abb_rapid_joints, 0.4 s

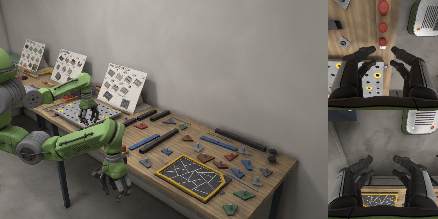R joints 59 -29 90 53 118 150 -31, 276 -523 156, 0 0 -100, 0 100 0, 44, tips 18 -30 146, 18 30 147, -18 30 147, -18 -30 147. L joints -6 27 42 31 43 -124 48, 629 139 99, -1 0 -100, -100 2 1, 34, tips 18 25 147, 18 -25 147, -18 -25 147, -18 25 147. Torso joints 789. Base. Camera -250 -1208 873, 69 60 -41, 65 -76 0
T_ROB_R: MoveAbsJ [59.2,-28.7,90.0,52.6,117.8,150.4,-31.4], vmax, fine, tool0;
T_ROB_R: g_MoveTo 43.7;
T_ROB_R: Set_thumb [18.4,-30.0,146.5];
T_ROB_R: Set_index [18.4,29.7,146.6];
T_ROB_R: Set_middle [-18.4,29.7,146.6];
T_ROB_R: Set_ring [-18.4,-29.9,146.6];
T_ROB_L: MoveAbsJ [-6.1,26.6,42.1,30.7,43.1,-123.9,47.9], vmax, fine, tool0;
T_ROB_L: g_MoveTo 33.9;
T_ROB_L: Set_thumb [18.4,25.1,147.0];
T_ROB_L: Set_index [18.4,-24.8,146.9];
T_ROB_L: Set_middle [-18.4,-24.8,146.9];
T_ROB_L: Set_ring [-18.4,24.9,146.8];
Set_torso [788.9];
Set_base [0.0,0.0,0.0];

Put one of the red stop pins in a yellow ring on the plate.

T_ROB_R: MoveAbsJ [59.2,-28.7,90.0,52.5,117.8,150.4,-31.4], vmax, fine, tool0;
T_ROB_R: g_MoveTo 43.8;
T_ROB_R: Set_thumb [18.4,-29.5,146.8];
T_ROB_R: Set_index [18.4,30.0,146.6];
T_ROB_R: Set_middle [-18.4,30.0,146.6];
T_ROB_R: Set_ring [-18.4,-30.2,146.6];
T_ROB_L: MoveAbsJ [-6.2,27.5,35.6,31.1,38.4,-115.7,43.4], vmax, fine, tool0;
T_ROB_L: Set_thumb [18.4,25.4,147.1];
T_ROB_L: Set_index [18.4,-25.1,146.9];
T_ROB_L: Set_middle [-18.4,-25.1,146.9];
T_ROB_L: Set_ring [-18.4,25.2,146.9];
